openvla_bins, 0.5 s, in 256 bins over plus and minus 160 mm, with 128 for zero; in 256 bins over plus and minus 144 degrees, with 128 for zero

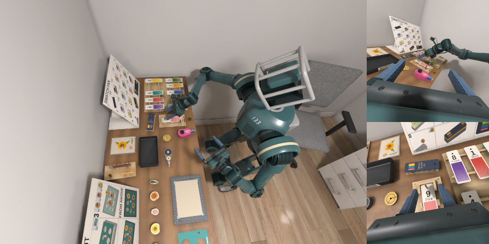R -101 -50 1151, -73 45 52, -12 -83 54, 51. L 116 116 918, -56 -67 48, 82 -49 29, 110. Base. Camera 1004, 7 -55 -83

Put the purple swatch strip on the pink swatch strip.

74 74 158 128 126 129 118 128 128 128 128 128 128 255 128 128 128
